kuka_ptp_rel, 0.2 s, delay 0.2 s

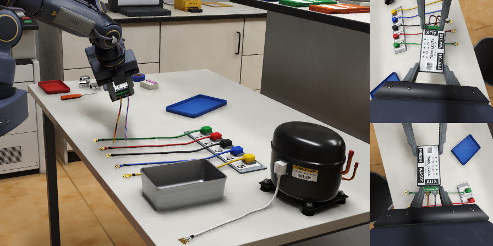R joints -30 72 32 73 -27 37 -72, 384 314 137, -11 55 -83, 73 61 31, 38. L joints 69 8 10 128 46 32 20, 309 406 131, 51 -23 -83, -76 -57 -31, 60. Torso joints 541. Camera 1101 -856 535, -39 86 -33, 91 42 3

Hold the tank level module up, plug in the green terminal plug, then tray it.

R: PTP_REL {A1 -0.04, A2 -0.75, A3 -0.86, A4 1.25, A5 0.12, A6 -1.72, A7 1.88}
R: GRIP(1.0)
L: PTP_REL {A1 -0.02, A2 0.01, A3 0.00, A4 -0.02, A5 -0.03, A6 -0.01, A7 0.05}
L: GRIP(50.4)
